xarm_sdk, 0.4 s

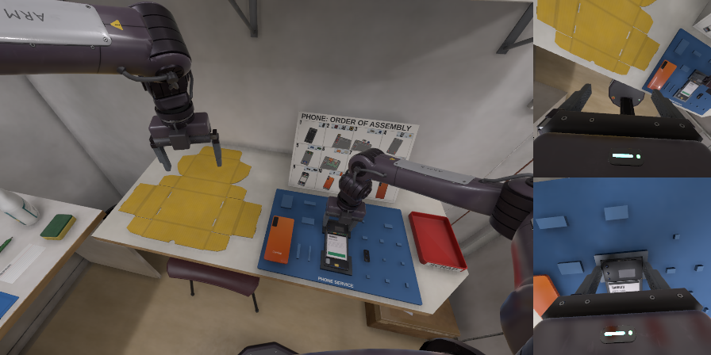R 489 -308 34, 0 0 -100, -35 -94 0, 75. L 536 111 339, 0 0 -100, 0 -100 0, 110. Base. Camera 136 -12 702, 67 -9 -74, -13 -99 0
right.set_servo_cartesian([488.6, -307.9, 33.9, 180.0, 0.3, -20.7])
right.set_gripper_position(582)
left.set_servo_cartesian([536.3, 111.0, 338.6, -179.9, 0.1, 0.0])
left.set_gripper_position(850)
base.move(0.0, 0.0, 0.0)

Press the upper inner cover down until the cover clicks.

right.set_servo_cartesian([488.7, -308.6, 38.9, 180.1, -0.1, -20.7])
right.set_gripper_position(311)
left.set_servo_cartesian([536.1, 111.0, 338.7, -179.9, 0.1, 0.0])
base.move(-0.1, 0.1, 0.0)
